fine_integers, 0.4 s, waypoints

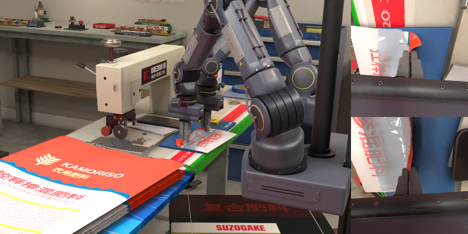R 390 -182 23, 1 0 -100, 100 -9 0, 2. L 406 -31 23, 1 -1 -100, 100 -9 1, 2. Base. Camera -225 1556 586, 37 -89 -28, -92 -39 2
38970,-18204,2251,23169,21205,103,203,40553,-3096,2296,23118,21142,10,202,0,0,0

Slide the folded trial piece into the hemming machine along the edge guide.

36908,-15835,3787,25043,18976,106,36,41108,-1329,3767,24966,18934,-15,0,14,-2,0
